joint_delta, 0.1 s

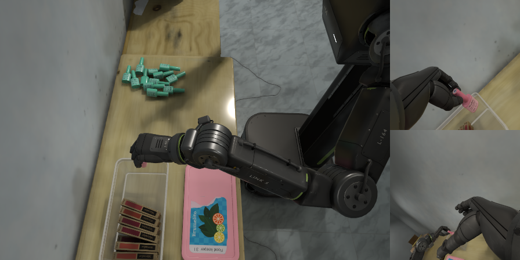R joints 33 47 -29 123 -94 26 -109, 480 -52 356, -11 99 4, 99 11 1, 81, tips 13 -10 103, 18 89 104, 3 90 105, -11 90 102, -24 88 86. L joints 27 54 -15 98 50 -48 10, 616 366 192, 41 -7 -91, -90 13 -42, 5, tips 12 -27 104, 18 -49 106, 3 -41 104, -10 -40 102, -24 -41 92. Torso joints 667. Camera 492 632 777, 0 -50 -87, -100 -3 1

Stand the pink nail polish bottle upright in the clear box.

R500500500500501500499500 L521480487427483523479495t503489496i499510497m500501500r500499500
